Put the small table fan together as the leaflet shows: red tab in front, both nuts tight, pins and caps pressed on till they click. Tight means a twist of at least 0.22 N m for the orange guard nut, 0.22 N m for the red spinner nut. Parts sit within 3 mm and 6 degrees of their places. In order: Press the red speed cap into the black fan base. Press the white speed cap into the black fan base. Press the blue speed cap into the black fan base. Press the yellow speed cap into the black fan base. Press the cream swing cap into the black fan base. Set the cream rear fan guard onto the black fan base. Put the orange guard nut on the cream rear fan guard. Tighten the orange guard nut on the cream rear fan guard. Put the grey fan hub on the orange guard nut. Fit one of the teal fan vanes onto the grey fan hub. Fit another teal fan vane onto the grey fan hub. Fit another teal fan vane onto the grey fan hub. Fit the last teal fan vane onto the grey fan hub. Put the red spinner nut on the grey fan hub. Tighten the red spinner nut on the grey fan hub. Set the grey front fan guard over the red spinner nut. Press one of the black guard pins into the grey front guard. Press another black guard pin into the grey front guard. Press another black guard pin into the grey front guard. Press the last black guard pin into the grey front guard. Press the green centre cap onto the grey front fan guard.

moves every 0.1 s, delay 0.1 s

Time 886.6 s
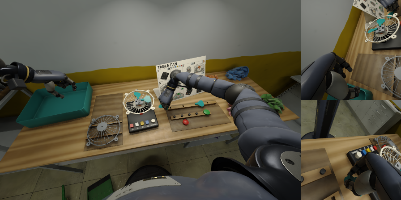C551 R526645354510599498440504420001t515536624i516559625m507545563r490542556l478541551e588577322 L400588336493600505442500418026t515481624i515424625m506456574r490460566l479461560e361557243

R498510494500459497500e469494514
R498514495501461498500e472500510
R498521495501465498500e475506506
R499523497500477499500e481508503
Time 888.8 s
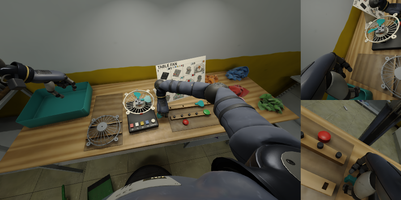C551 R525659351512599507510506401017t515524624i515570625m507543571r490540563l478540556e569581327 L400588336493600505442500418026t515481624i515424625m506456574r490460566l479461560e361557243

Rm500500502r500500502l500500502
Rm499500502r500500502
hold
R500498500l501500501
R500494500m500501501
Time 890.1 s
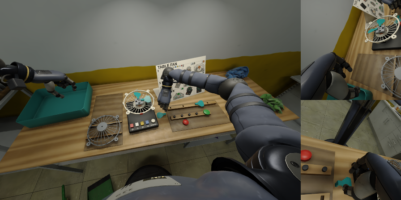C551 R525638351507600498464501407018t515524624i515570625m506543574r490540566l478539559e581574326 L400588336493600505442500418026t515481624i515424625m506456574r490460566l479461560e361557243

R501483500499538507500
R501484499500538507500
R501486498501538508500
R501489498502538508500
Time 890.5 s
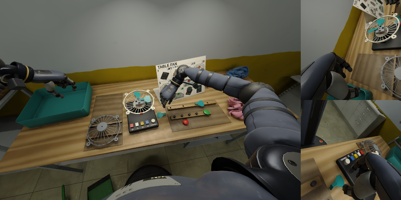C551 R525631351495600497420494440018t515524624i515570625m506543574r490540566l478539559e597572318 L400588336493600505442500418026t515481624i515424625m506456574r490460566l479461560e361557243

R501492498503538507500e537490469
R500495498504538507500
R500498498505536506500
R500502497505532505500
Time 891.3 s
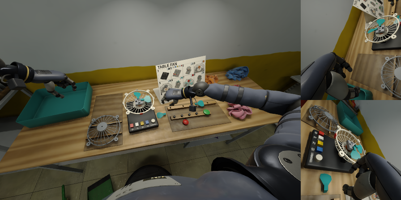C551 R524628351486597519406481529018t515524624i515570625m506543574r490540566l478539559e620567297 L400588336493600505442500418026t515481624i515424625m506456574r490460566l479461560e361557244

R499505498503520501500e502518491
R499505499505523501500e499528490
R499507499506527501500e495533492
R498508500506530500500
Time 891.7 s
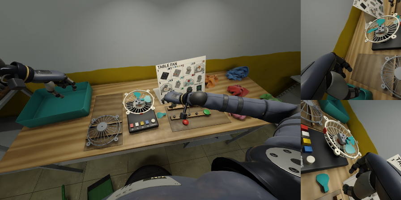C551 R524631350493595529423476559018t515524624i515570625m506543574r490540566l478539559e620577292 L400588336493600505442500418026t515481624i515424625m506456574r490460566l479461560e361557244

R497511500507533499500
R497514501508537498500
R497519501508538497500
R497524500507535497500e452552508
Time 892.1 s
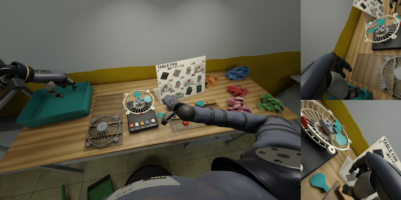C551 R524637350512592537461470587018t515524624i515570625m506543574r490540566l478539559e607597294 L400588336493600505442500418026t515481624i515424625m506456574r490460566l479461560e361557244

R497526498504523497500e465535503
R499525499502511498500e481519499
R500517500
hold
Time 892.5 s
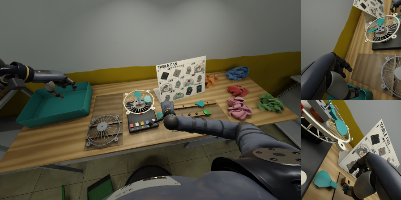C551 R524646350522590537480467592018t515524624i515570625m506543574r490540566l478539559e599606295 L400588336493600505442500418026t515481624i515424625m506456574r490460566l479461560e361557243

R500500500500500499500
hold
hold
R499509497499500500500t500502500i500497500
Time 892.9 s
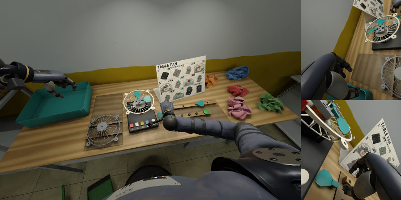C551 R524646350523590537480467592018t515524624i515570625m506543574r490540566l478539559e598607295 L400588336493600505442500418026t515481624i515424625m506456574r490460566l479461560e361557243

R498517495t501504499i501496499
R498521496498500500500t500502500i500498500
R499520499t500505499i500496499
R501517502t501511498i501490498m500500497r500500497l501501498
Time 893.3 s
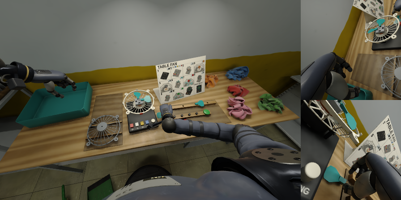C551 R523653349523591536480469593014t515527624i515568625m506543574r490540566l478539559e597609293 L400588336493600505442500418026t515481624i515424625m506456574r490460566l479461560e361557244

R503513504t500501500i500499500m500501500r500501500l501500500
R503508503t500506499i501494499m500500499r500501499l501500499
Rt499493502i499506502m500500502r500500502l500500501
Rl500500501
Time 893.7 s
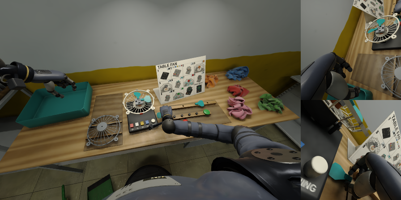C551 R524658350523591535480469593005t515532623i516562624m506544573r490541565l479539559e596610292 L400588336493600505442500418026t515481624i515424625m506456574r490460566l479461560e361557243

hold
Rt500504500i500497500
Rt500507500i500495500
Ri500494500
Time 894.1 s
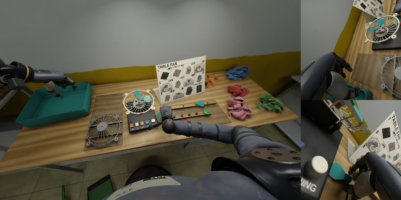C551 R524658350523591535480469593010t515529624i515565626m506544574r490540566l479539560e596610292 L400588336493600505442500418026t515481624i515424625m506456574r490460566l479461560e361557243

Rt500505500i500495500
Rt500504500i500494500
Rt500504500i500496500
Rt501510497i502489497m500500499r500500499l500500499
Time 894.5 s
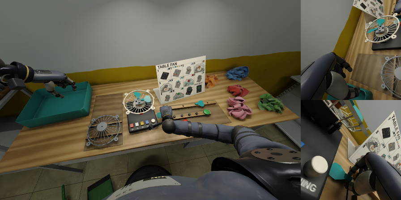C551 R524658350523591535480469593003t515534625i515561626m506544574r490540566l479539560e596610292 L400588336493600505442500418026t515481624i515424625m506456574r490460566l479461560e361557244

Rt502520492i504480491m500500497r500500497l500500497
Rt503526488i505474487l501500497
Rm500500497r500500497
Rt504526488i504475488m500500497r500500497l501501497
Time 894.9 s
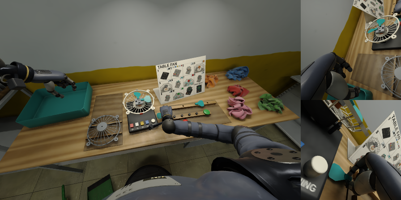C551 R524658350523591535480469593000t515536624i517559625m506544572r490540564l479539557e596610292 L400588336493600505442500418026t515481624i515424625m506456574r490460566l479461560e361557243

Rm500500497
R500499500m500500497r500500497
R500496500m500500497r500500497l500500498
R500493500
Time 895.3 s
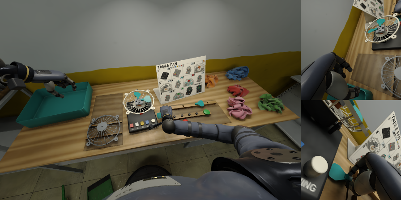C551 R524657350523591535480469593000t515536624i516559625m506544568r490540560l479540554e596610292 L400588336493600505442500418026t515481624i515424625m506456574r490460566l479461560e361557243

R500489500m500500497r500501497l500500498
R500486500
R500484500e502493505
R500483500m500501498r500501499l500501499e502493506
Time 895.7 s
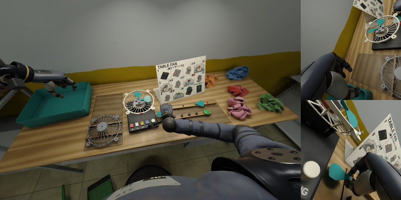C551 R524653350523591535480469593000t515536624i516559625m507544565r490541558l479540552e597609293 L400588336493600505442500418026t515481624i515424625m506456574r490460566l479461560e361557244

R500485500
R500489500
R500494500m500500499r500501499l500501499
R500498500
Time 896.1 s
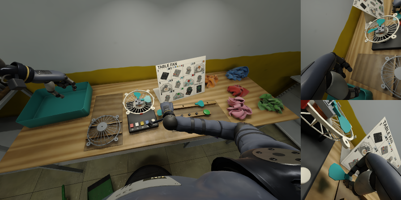C551 R524647350523591535480469593001t515536624i516559625m507545563r490542557l478541551e598607294 L400588336493600505442500418026t515481624i515424625m506456574r490460566l479461560e361557243

hold
hold
R499485501
R497470504499500501500
R491461513498499502500
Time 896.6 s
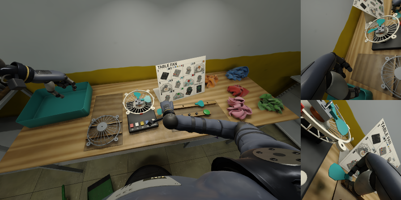C551 R523643350522591535480469593001t515536624i516559625m507545563r490542556l478542551e598607295 L400588336493600505442500418026t515481624i515424625m506456574r490460566l479461560e361557243

R484459523496499502500e485489526
R478458531495499503500e477487532
R475458535494499504500
R473459536493499504500
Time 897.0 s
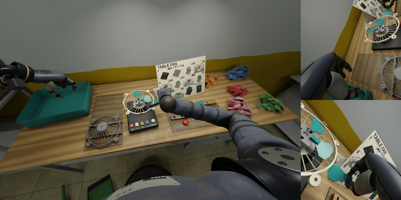C551 R515624362518594529480475595000t511537623i516558625m507545563r490542556l478542551e589601308 L400588336493600505442500418026t515481624i515424625m506456574r490460566l479461560e361557243

R471460534493499505500t509526489r499501500
R463465525492498506500
R455473513491498506500
R450487496490498505500e455493517
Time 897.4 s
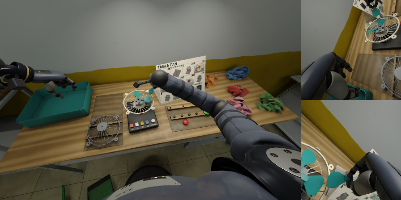C551 R501610372511598519480484597000t513538623i516556624m507545563r490543556l478542551e577597317 L400588336493600505442500418026t515481624i515424625m506456574r490460566l479461560e361557243

R449500481490497505500e459500508
R452510473491497505500e464507501
R458517473492498505500
R470525480495498504500
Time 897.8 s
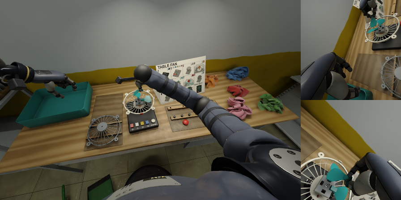C551 R480611364503600505477496597000t517537624i516557624m507545563r490543556l478542551e558596322 L400588336493600505442500418026t515481624i515424625m506456574r490460566l479461560e361557244

R481531487497499502500
R492531493
R498526498
R501515500500500501500
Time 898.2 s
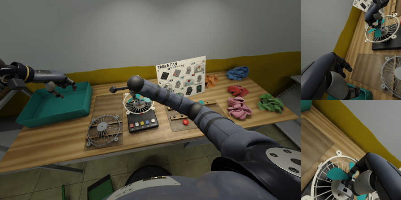C551 R473625359501600500476500597000t518536624i516558625m507545563r490543556l478542551e553603317 L400588336493600505442500418026t515481624i515424625m506456574r490460566l479461560e361557243

hold
hold
Rt501526488
R500500500500499502500
R503501501498497515500
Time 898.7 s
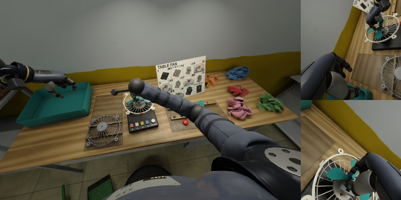C551 R473626359500600500476500597001t518536624i516558625m507545563r490543556l478542551e554604317 L400588336493600505442500418026t515481624i515424625m506456574r490460566l479461560e361557243

R506502502497495529500e543519479
R509502502496494536500
R509502502495495535500
R505501501496497522500
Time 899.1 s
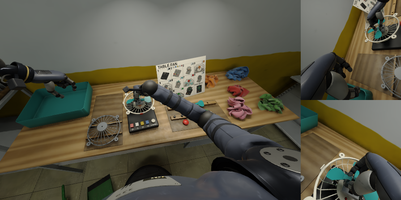C551 R473627360461592494470493595001t518536624i516558625m507545563r490543556l478542551e571612306 L400588336493600505442500418026t515481624i515424625m506456574r490460566l479461560e360557243

R501500500499499509500
Rt500526488
hold
hold
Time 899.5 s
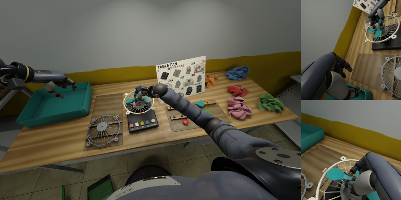C551 R474627360449586491469491595001t518536624i516558625m507545563r490543556l478542551e574614304 L400588336493600505442500418026t515481624i515424625m506456574r490460566l479461560e361557243

R502502501500501500500
R501504501500502501500
R500505500499502501500
R500504500
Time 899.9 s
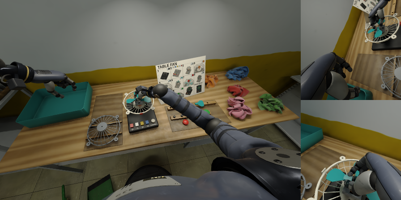C551 R474627360448585492471491595001t516536624i516558625m507545563r490543556l478542551e574614303 L400588336493600505442500418026t515481624i515424625m506456574r490460566l479461560e361557243

R501504500
R501504500
hold
hold
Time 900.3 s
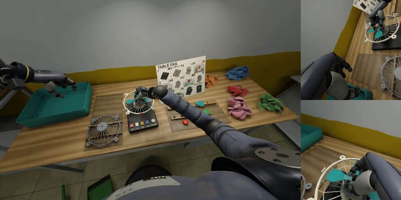C551 R474629360448585492472491595001t516536624i516558625m507545563r490543556l478542551e574615303 L400588336493600505442500418026t515481624i515424625m506456574r490460566l479461560e361557244

R500503500
hold
hold
R501501500
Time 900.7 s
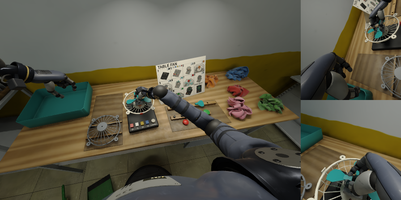C551 R474629360448585492472491595001t516536624i516558625m507545563r490543556l478542551e574615303 L400588337493600505442500418026t515481624i515424625m506456574r490460566l479461560e361557244

R501498500
R501495500
R500492500
hold
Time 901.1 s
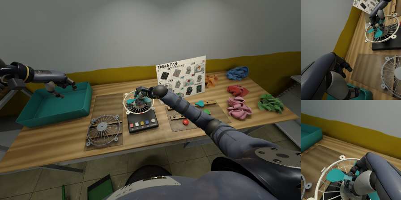C551 R474628360448585492472492596001t516536624i516558625m507545563r490543556l478542551e574614303 L400588336493600505442500418026t515481624i515424625m506456574r490460566l479461560e361557243

hold
hold
hold
hold
R501502499498504501500
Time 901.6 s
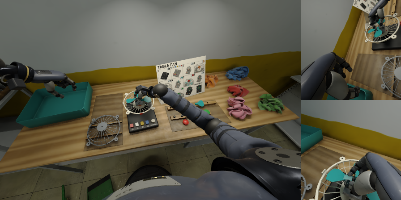C551 R474626360448585492472492596001t516536624i516558625m507545563r490543556l478542551e574614303 L400588336493600505442500418026t515481624i515424625m506456574r490460566l479461560e361557243

R501504499495508503500
R501505499
R501504500
R501504500
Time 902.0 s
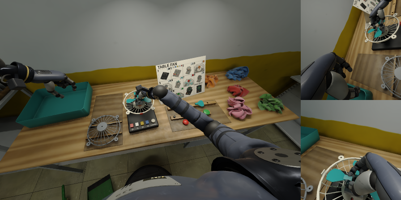C551 R474628360445583492479495598001t516536624i516558625m507545563r490543556l478542551e573616301 L400588336493600505442500418026t515481624i515424625m506456574r490460566l479461560e361557244

R500504500
hold
hold
hold
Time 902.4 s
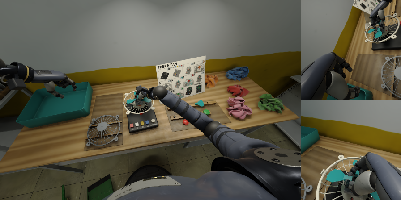C551 R474629360445583492478495598001t516536624i516558625m507545563r490543556l478542551e573616301 L400588337493600505442500418026t515481624i515424625m506456574r490460566l479461560e361557244

R501500500
R501498500
R501494500 L500500500
R500492500
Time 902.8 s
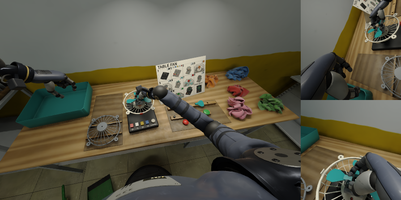C551 R474628360445583492478495598001t516536624i516558625m507545563r490543556l478542551e573616301 L400588336493600505442500418026t515481624i515424625m506456574r490460566l479461560e361557243

hold
hold
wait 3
R498501500500501499500
R497502499500501498500
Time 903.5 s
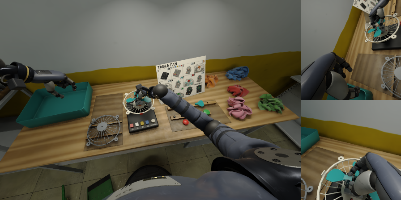C551 R474626360445583492478495598001t516536624i516558625m507545563r490543556l478542551e573616302 L400588336493600505442500418026t515481624i515424625m506456574r490460566l479461560e361557243

R498503499t501526488
R499503500
R500503500
R500503500
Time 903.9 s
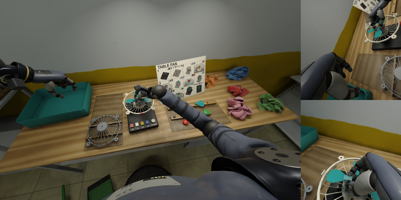C551 R474628360447584492479496598001t514536624i516558625m507545563r490543556l478542551e571616302 L400588336493600505442500418026t515481624i515424625m506456574r490460566l479461560e361557243

R500504499
R500504499
hold
hold
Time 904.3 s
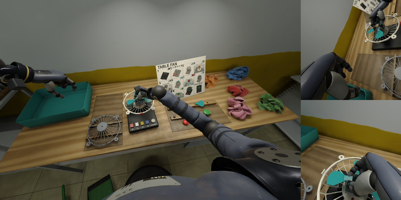C551 R473629360446584493479495598001t513536623i516558625m507545563r490543556l478542551e572616302 L400588336493600505442500418026t515481624i515424625m506456574r490460566l479461560e361557244

R501501500
R501499500t505526489
R501495500
R500493500
